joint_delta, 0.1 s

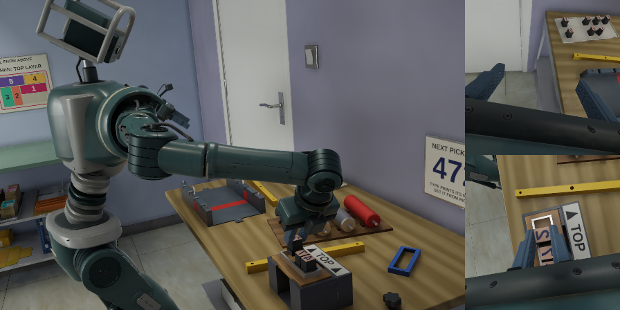R joints 87 112 -99 75 -56 94 -114, 200 -608 937, 13 53 -84, 97 -26 -1, 23. L joints 35 88 -34 124 -97 41 7, 473 303 1027, 67 -39 -64, -50 -86 0, 110. Torso joints 388. Base. Camera -352 -1215 1353, 54 80 -27, 81 -58 -10

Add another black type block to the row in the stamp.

R499498492494502496493477 B500500500
